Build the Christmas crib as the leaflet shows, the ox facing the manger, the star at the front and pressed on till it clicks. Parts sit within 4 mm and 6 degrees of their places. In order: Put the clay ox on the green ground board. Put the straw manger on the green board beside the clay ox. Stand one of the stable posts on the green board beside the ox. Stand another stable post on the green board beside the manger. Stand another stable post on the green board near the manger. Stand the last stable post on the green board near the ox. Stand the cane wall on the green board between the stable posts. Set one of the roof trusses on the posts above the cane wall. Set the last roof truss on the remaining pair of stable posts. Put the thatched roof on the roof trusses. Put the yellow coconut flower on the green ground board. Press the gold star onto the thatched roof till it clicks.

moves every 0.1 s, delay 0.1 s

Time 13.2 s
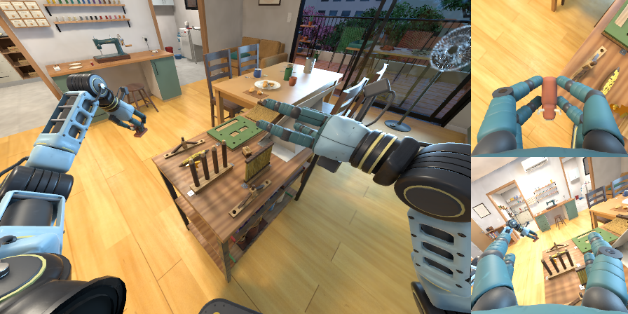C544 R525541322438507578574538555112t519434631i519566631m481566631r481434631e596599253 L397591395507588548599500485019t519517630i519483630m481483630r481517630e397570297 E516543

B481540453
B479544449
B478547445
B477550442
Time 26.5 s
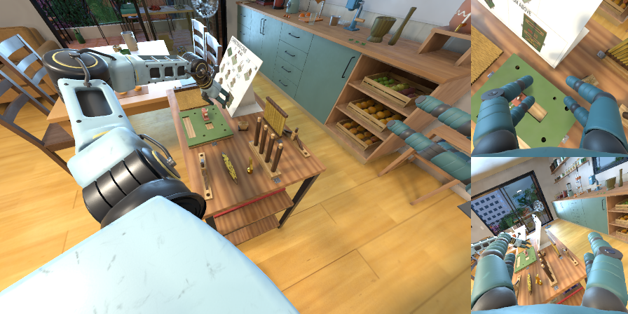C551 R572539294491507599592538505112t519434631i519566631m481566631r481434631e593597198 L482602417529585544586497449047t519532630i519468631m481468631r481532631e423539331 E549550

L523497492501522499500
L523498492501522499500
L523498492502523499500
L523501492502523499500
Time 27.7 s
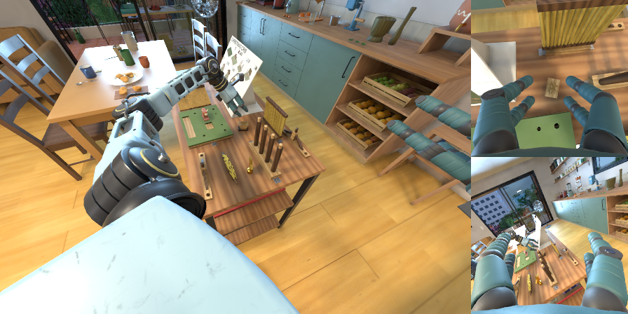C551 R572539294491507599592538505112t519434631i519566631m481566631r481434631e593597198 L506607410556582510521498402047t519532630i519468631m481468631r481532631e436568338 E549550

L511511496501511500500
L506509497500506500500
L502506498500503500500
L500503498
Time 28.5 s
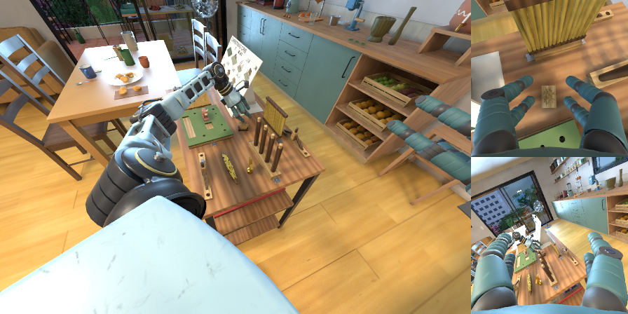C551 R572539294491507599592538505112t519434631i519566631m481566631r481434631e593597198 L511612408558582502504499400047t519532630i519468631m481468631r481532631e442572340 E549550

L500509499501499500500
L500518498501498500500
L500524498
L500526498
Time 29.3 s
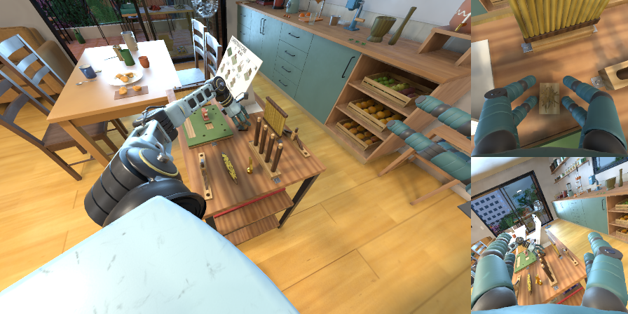C551 R572539294491507599592538505112t519434631i519566631m481566631r481434631e593597198 L511625409558582504507500400034t519525630i519475631m481475631r481526631e443576339 E549550

Lt500496499i500508498m500508498r500492498
Lt500493498i500512496m500513496r500487496
Lt500490497i500515495m500516495r500484495
Lt500493498
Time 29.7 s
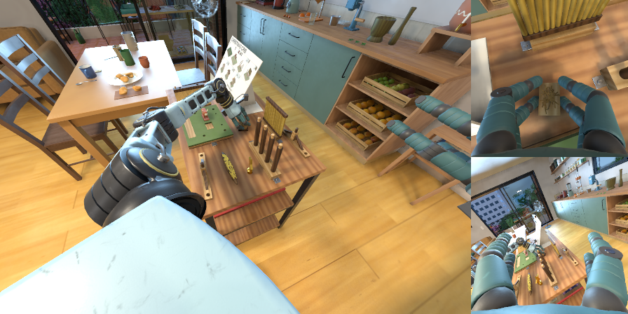C551 R572539294491507599592538505112t519434631i519566631m481566631r481434631e593597198 L511626409557582504507500400017t519518629i519485629m481478631r481522630e443576339 E549550

Li500505498
Lt500499500
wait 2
Li500499501r500486496e501496502
Lt500501501m500514496e498489503
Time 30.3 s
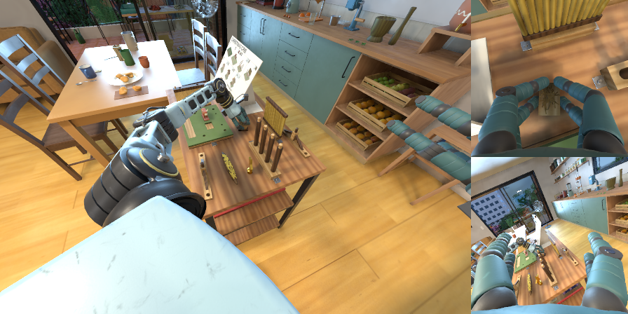C551 R572539294491507599592538505112t519434631i519566631m481566631r481434631e593597198 L511626408557582504507500400005t519513628i519492626m481478631r481522630e443576338 E549550

Lm500513496r500487496e497483505
Lt500501500e497482505
Li500499500e499482506
Lt500501500m500512496r500488496e500484505
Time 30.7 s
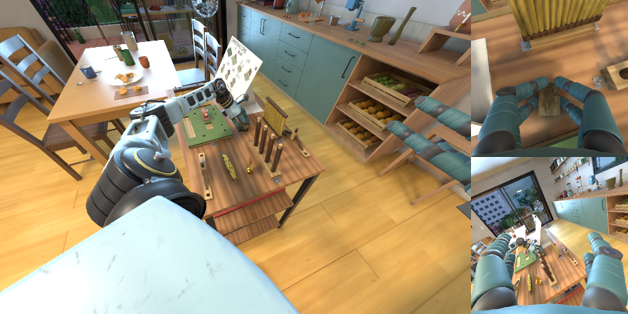C551 R572539294491507599592538505112t519434631i519566631m481566631r481434631e593597198 L511626408557582504507501400007t519514628i519491627m481478631r481522630e442572340 E549550

Le501485505
Lt500499500i500501500m500514496r500486496e502486505
Lm500515495r500486495e502486504
hold
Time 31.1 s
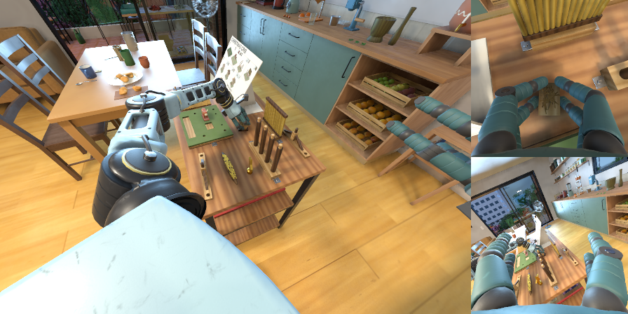C551 R572539294491507599592538505112t519434631i519566631m481566631r481434631e593597197 L511626409557582504507500400008t519515628i519490627m481478631r481522630e441566341 E549550

L499499499m500514496r500486496
Lr500487496
Lt500501500i500499500m500513496
Lr500488496
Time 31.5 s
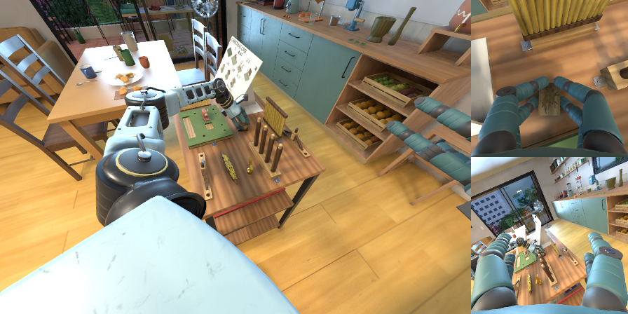C551 R572539294491507599592538505112t519434631i519566631m481566631r481434631e593597197 L511626409558582504507500400008t519515628i519491627m481478631r481522630e441564342 E549550

Li500498500m500512496
Li500499500
L500497498t500499500i500501500m500514496r500486496
L500494498m500515495r500486495
L499488498500498500500i500502499
L499483498500495500500i500501500m500514496r500486496
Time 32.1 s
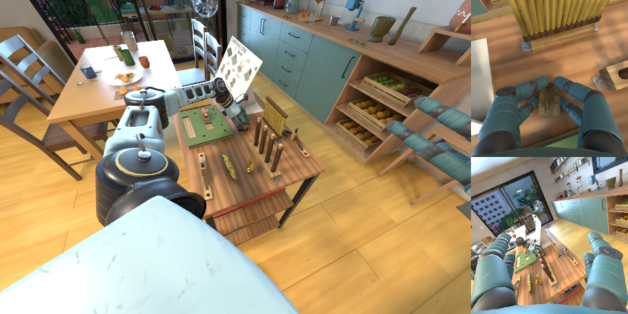C551 R572539294491507599592538505112t519434631i519566631m481566631r481434631e593597197 L511625408557582505507500400007t519514628i519491627m481478631r481521630e440563341 E549550

L497481498500490500500t500501500i500499500m500513496r500487496
L494483498500486500500
L490487498500482500500r500488496
L485491498500479500500
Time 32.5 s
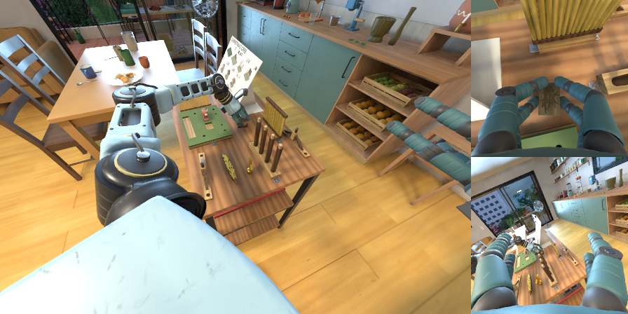C551 R572539294491507599592538505112t519434631i519566631m481566631r481434631e593597197 L509620409556582512520500402008t519515628i519490627m481478631r481522630e436560340 E549550

L482493498500478500500t500499500i500501500m500514496r500486496
L481495498500477500500m500515495r500486495
L481495498500477500500
L481496499500477500500m500514496r500486496
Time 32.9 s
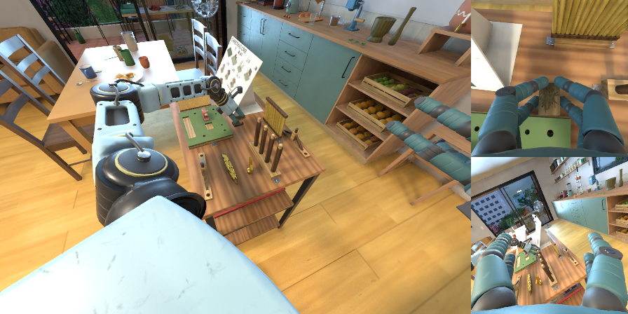C551 R572539294491507599592538506112t519434631i519566631m481566631r481434631e593597197 L502617409550582528549501413007t519514628i519491627m481478631r481521630e427555335 E549550

L481496499500477500500t500501500m500513496r500487496
L481496499500477500500i500499500
L481495498500477500500r500488496
L481495498500477500500m500512496
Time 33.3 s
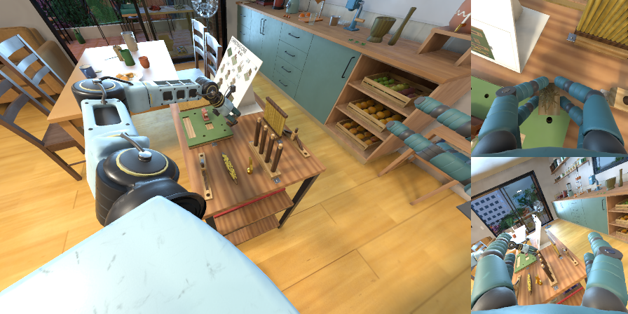C551 R572539294491507599592538505112t519434631i519566631m481566631r481434631e593597197 L496617409541582540569501427007t519515628i519491627m481478631r481522630e423553333 E549550

L481495499500477500500m500514496r500487496
L481496499499477500500t500499499i500501499m500514495r500486495
L481496499499477500500t500499500m500515495
L481496499500477500500t500499500e496500498
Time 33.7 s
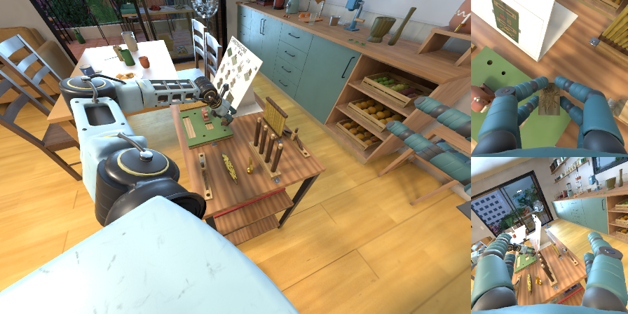C551 R572539294491507599592538505112t519434631i519566631m481566631r481434631e593597197 L488615409527582550588500453007t519514628i519491626m481478631r481521630e420550330 E549550

L481496499500477500500i500501500e497501498
L482496499500477500500e498502499
L482497499500477500500i500500501m500514495r500486496
L482499499500477500500t500501500i500499501r500487496
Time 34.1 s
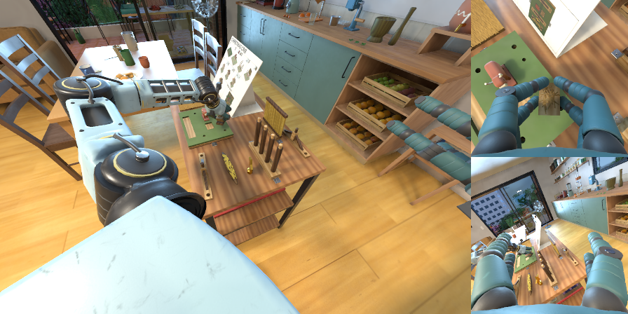C551 R572539294491507599592538505112t519434631i519566631m481566631r481434631e593597198 L482614410514582555597500476006t519514628i519492626m481478631r481521630e419550329 E549550

L482500500500477501500m500513496
L481501500500477501500
L481502500500477501500
L481502499500477500500t500499500m500514496r500486496
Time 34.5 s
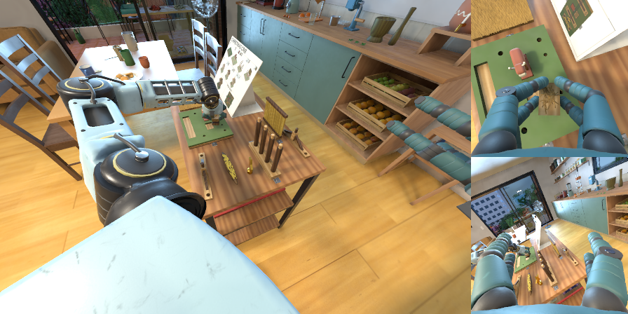C551 R572539294491507599592538505112t519434631i519566631m481566631r481434631e593597198 L474615410496583556600500507007t519515628i519491627m481478631r481522630e420551330 E549550

L482503499500478500500i500501499m500514495r500486495
L484504499500480500500
L487506500500484501500i500500499r500486496
L491507499500488501500t500501500i500499501m500513496r500487496
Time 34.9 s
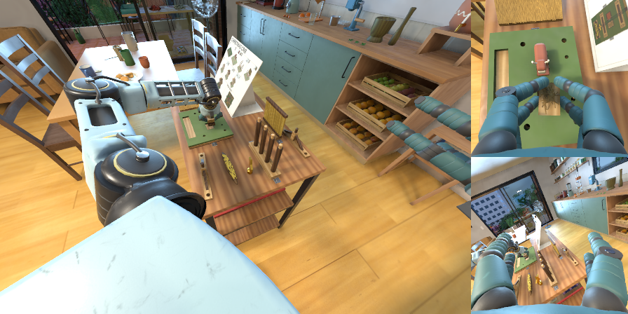C551 R572539294491507599592538505112t519434631i519566631m481566631r481434631e593597198 L468616410483583554595500530006t519514628i519492626m481478631r481522630e421551331 E549550

L495508499500493500500
L498506498
L499503499
Li500501499m500514495r500486495
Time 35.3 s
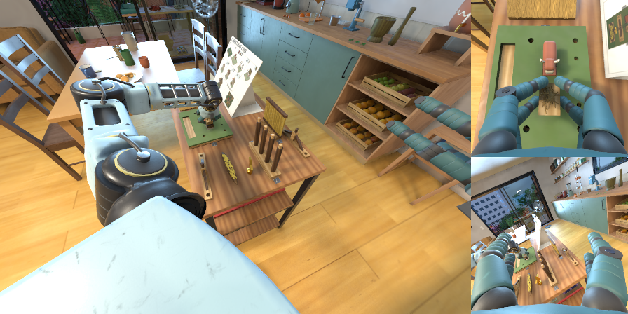C551 R572539294491507599592538505112t519434631i519566631m481566631r481434631e593597198 L466619410479583552593500538008t519515628i519490627m481479631r481522630e423553332 E549550

Lt500499500
L500499498
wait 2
L500499499
Lt500501500i500499501m500513496r500487496
L500501499
L500502499501500501500
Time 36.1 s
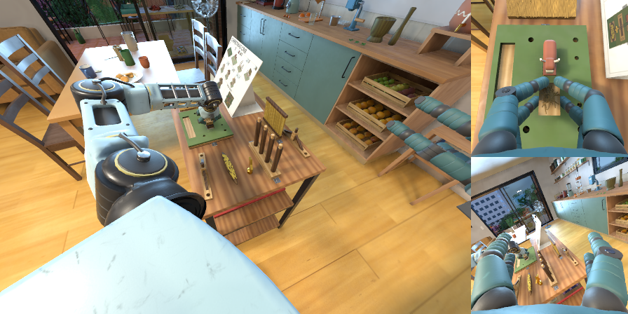C551 R572539294491507599592538505112t519434631i519566631m481566631r481434631e593597198 L466619410479583552593500538006t519514628i519492626m481479631r481522630e423553333 E549550

L500504499i500499500
L500504499i500501500m500514496r500486496
L500504499t500499500i500501499m500514495r500486495
L500504499m500515495
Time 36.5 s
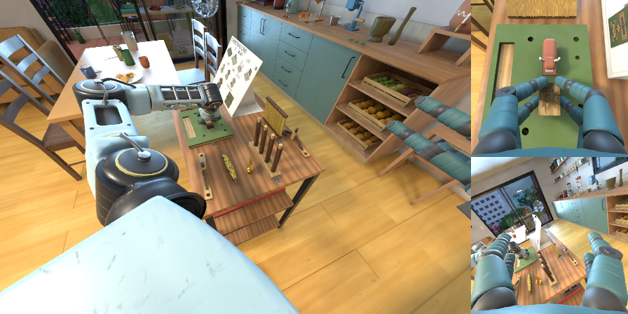C551 R572539294491507599592538505112t519434631i519566631m481566631r481434631e593597198 L466621410478582553593501538008t519515628i519491627m481478631r481522630e423553333 E549550

L500504499
L500504498m500514495
Li500499501r500487496
Lt500501500m500513496
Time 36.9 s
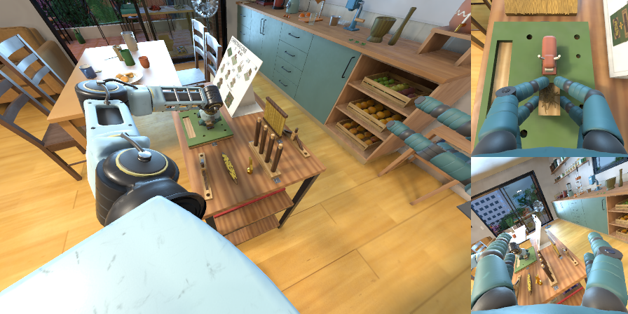C551 R572539294491507599592538505112t519434631i519566631m481566631r481434631e593597198 L466623410478582553593501538006t519514628i519492626m481478631r481521630e424554333 E549550

hold
Li500499500
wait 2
Lt500503501i500496501m500508497r500492497
Lt500510503i500487504m500499500r500501500
Lt500514503i500481504m500493501r500507501
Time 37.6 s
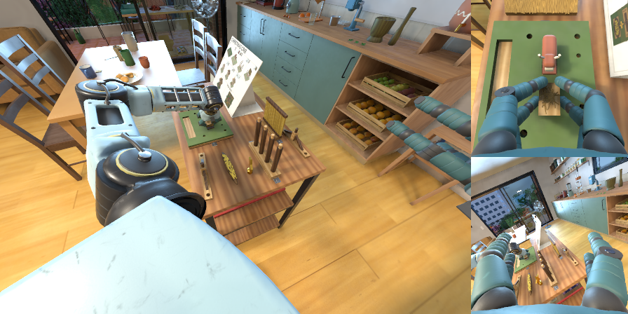C551 R572539295491507599592538505112t519434631i519566631m481566631r481434631e593597198 L466623410478582553593501538015t519518629i519487628m481478630r481522630e424554333 E549550

Lt500512502m500492501r500508501
Lm500492500r500508500
Lm500496500r500504500
Lm500499500r500501500
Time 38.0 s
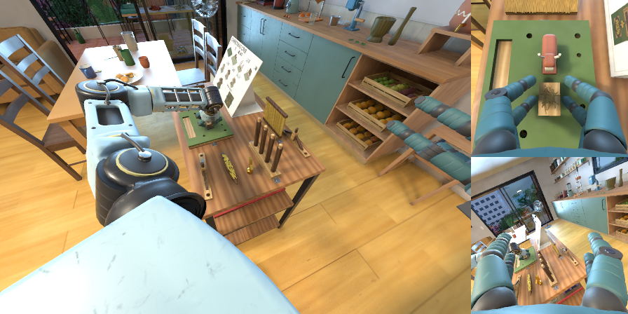C551 R572539294491507599592538505112t519434631i519566631m481566631r481434631e593597198 L466623410478582553593501538041t519529631i519472631m481471631r481530631e424554333 E549550

hold
Li500499500
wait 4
L500495497
L501491495
L504482491
L508475487499501500500t500495500i500504500m500505500r500495500
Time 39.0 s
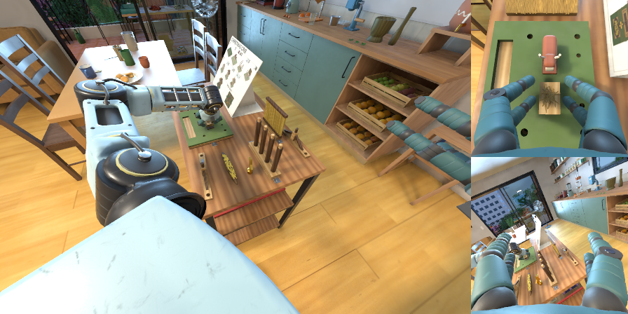C551 R572539294491507599592538505112t519434631i519566631m481566631r481434631e593597197 L466622410478582553593501538043t519530631i519471631m481470631r481530631e423553333 E549550

L513466480499504500500t500496499i500505499m500506499r500495499
L519461474498507500500t500496500i500504500m500504500r500496500
L525457469498510500500t500496499i500506499m500506499r500494499
L530455465497512500500t500501500i500499500m500500501r500500501
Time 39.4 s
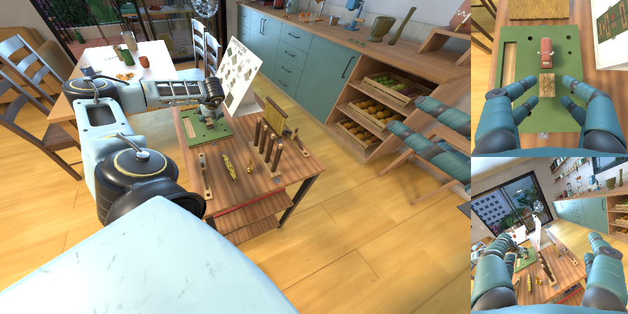C551 R572539294491507599592538505112t519434631i519566631m481566631r481434631e593597198 L472610402481583553595501532034t519525631i519475631m481475631r481525631e420550330 E549550

L533455463497513500500t500501500i500500501m500499500r500500501
L535456462496514500500t500501501
L536460460496514500500m500499500
L538465458496515500500
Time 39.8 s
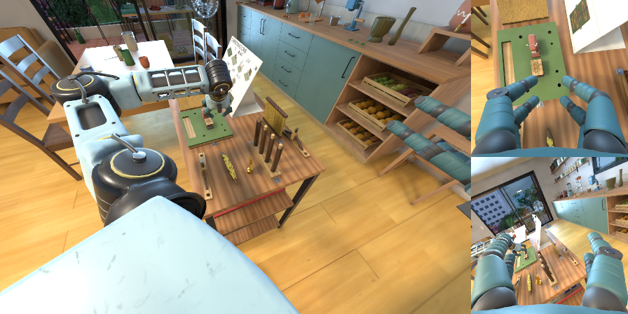C551 R572539295491507599592538505112t519434631i519566631m481566631r481434631e593597198 L482596392488584552598502519034t519526631i519475631m481475631r481525631e419549330 E549550

L541472455497515500500
L543478453497514500500
L545482452496514500500
L545485451496514499500e532508521
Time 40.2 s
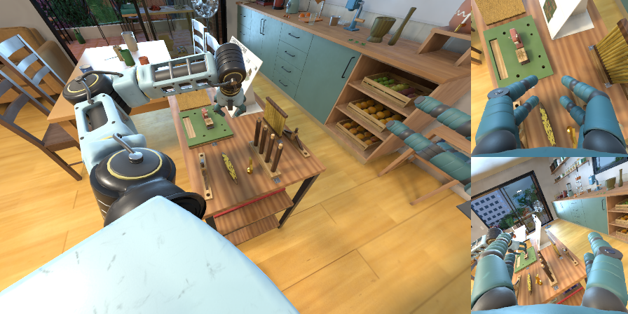C551 R572539295491507599592538505112t519434631i519566631m481566631r481434631e593597198 L496585376497586551600502501034t519525631i519475631m481475631r481525632e424550333 E549550

L545489451496515499500e536506521
L545494450496515500500e540506520
L545502450496514500500e543507519
L545509451496514500500
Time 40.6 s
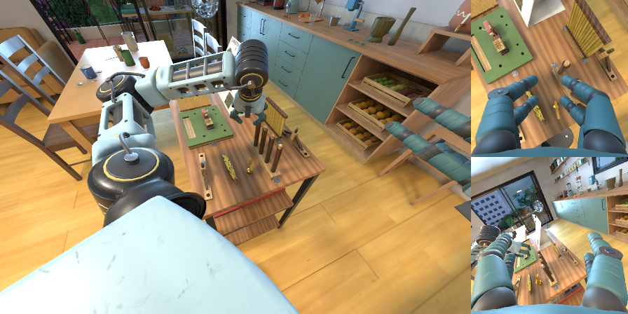C551 R572540295491507599592538505112t519434631i519566631m481566631r481434631e593597197 L512582360506588547599502484034t519525631i519475631m481475631r481525632e436553340 E549550

L543514453497514499500
L539517457497513499500
L531517465497510499500
L522516474498508500500
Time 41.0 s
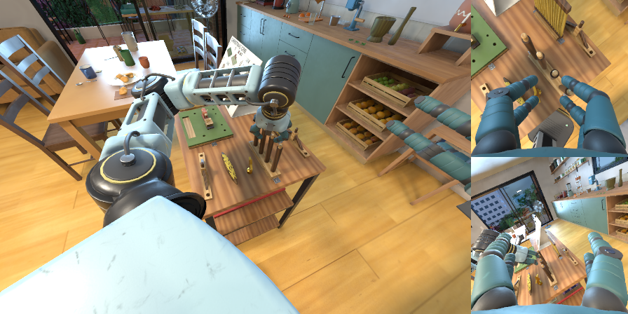C551 R572539295491507599592538505112t519434631i519566631m481566631r481434631e593597198 L528585343513590542595501468034t519525631i519475631m481475631r481525632e451556345 E549550

L513512485
L506508492
L501504497
hold
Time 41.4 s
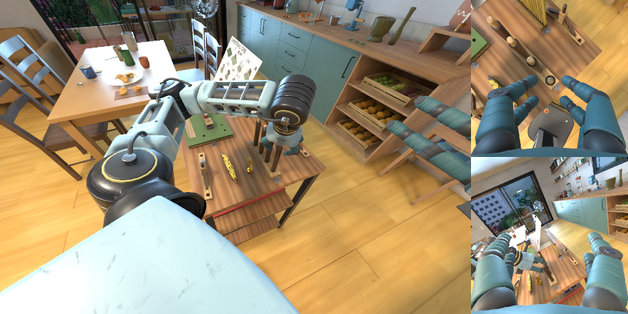C551 R572539294491507599592538505112t519434631i519566631m481566631r481434631e593597198 L534591336516591539592501461034t519525631i519475631m481475631r481525632e458559346 E549550

hold
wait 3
L499500500
hold
hold
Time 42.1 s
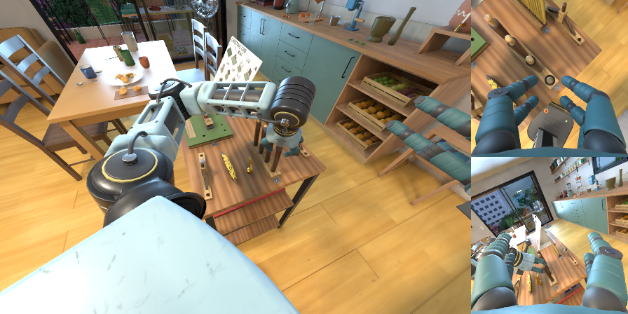C551 R572539294491507599592538505112t519434631i519566631m481566631r481434631e593597198 L534591337516591539592500461034t519525631i519475631m481475631r481525632e457559346 E549550

hold
L500504499
L500508499
L500516498500501499500
